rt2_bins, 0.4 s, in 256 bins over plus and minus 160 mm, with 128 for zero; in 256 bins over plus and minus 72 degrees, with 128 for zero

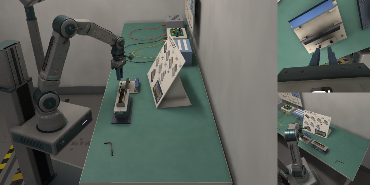R 256 425 67, 0 0 -100, 6 -100 0, 22. Base. Camera 1124 -1031 909, -40 78 -49, 90 43 -5

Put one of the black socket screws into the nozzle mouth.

0 123 137 119 128 128 134 204 128 128 128
